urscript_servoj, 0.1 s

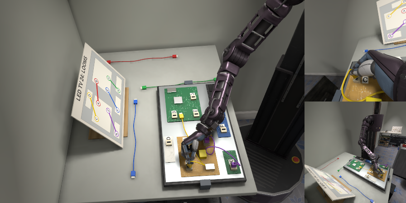R joints 14 24 -25 66 -36 -21 146, 587 -250 100, 74 45 -51, 50 -87 -5, 0, tips 14 35 106, 14 45 106, 4 34 92, -9 36 47, -18 35 43. Torso joints 870. Base. Camera 1019 -71 1040, -50 -38 -78, -55 83 -6
servoj([0.2474, 0.4233, -0.4335, 1.1501, -0.6360, -0.3722, 2.5544])
rq_move(255)
set_thumb([0.014, 0.035, 0.106])
set_index([0.014, 0.045, 0.106])
set_middle([0.004, 0.034, 0.092])
set_ring([-0.009, 0.036, 0.047])
set_little([-0.018, 0.035, 0.043])
set_torso([0.870])
set_base([0.000, 0.000, 0.0000])

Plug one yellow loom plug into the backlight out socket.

servoj([0.2285, 0.3059, -0.3297, 1.1503, -0.7689, -0.4971, 2.5990])
set_thumb([0.015, 0.058, 0.097])
set_index([0.018, 0.023, 0.096])
set_middle([0.004, 0.033, 0.091])
set_ring([-0.008, 0.036, 0.047])
set_base([0.000, 0.000, 0.0002])
